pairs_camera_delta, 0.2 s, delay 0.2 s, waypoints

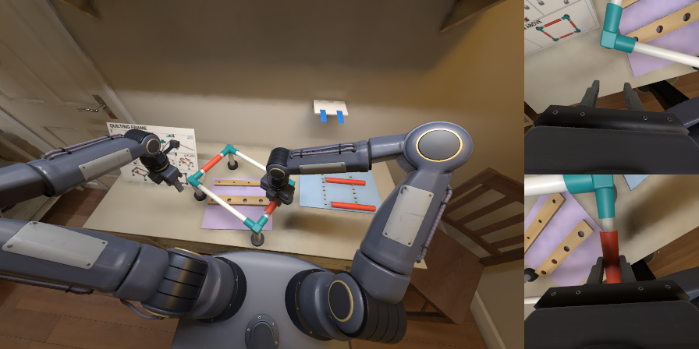R 51 100 668, 1 59 81, 80 48 -36, 27. L -334 43 670, 0 59 81, 87 39 -29, 44. Base. Camera 780, 0 -59 -81

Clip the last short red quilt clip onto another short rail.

R: position x=+0 y=+9 z=+16 rotation rx=-0.1 ry=-0.6 rz=-0.5 grip=-27 | L: position x=+0 y=+0 z=+0 rotation rx=-0.2 ry=+0.1 rz=+0.2 | base forward=+0 left=+0 turn_left=+0.0
